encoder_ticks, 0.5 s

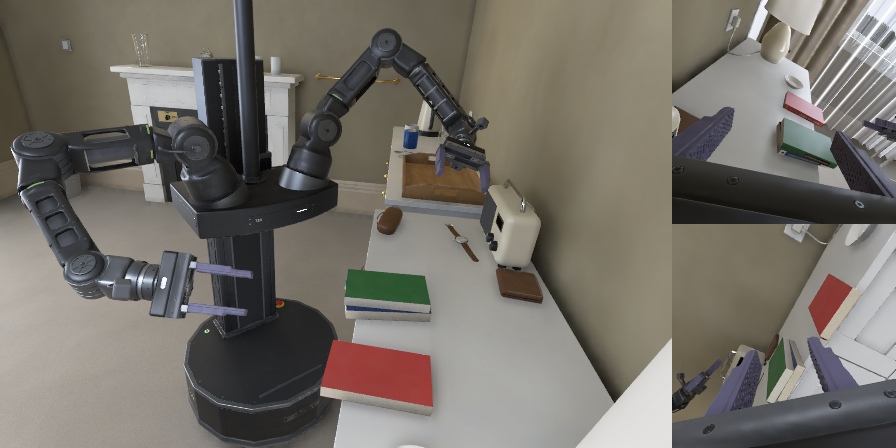R joints -83 -68 -111 108 11 44 113, 522 -272 115, 59 80 -9, 47 -44 -77, 54. L joints 75 17 33 109 56 66 67, 510 331 224, 63 -72 -29, -67 -69 28, 110. Torso joints 528. Camera 1059 -477 526, -72 54 -43, 58 81 4
1102,1275,788,3272,2177,2549,3334,54,2902,2236,2427,3293,2688,2796,2805,110,528

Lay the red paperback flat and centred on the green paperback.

966,1170,676,3164,2299,2495,3385,54,2902,2235,2428,3292,2688,2798,2806,110,527
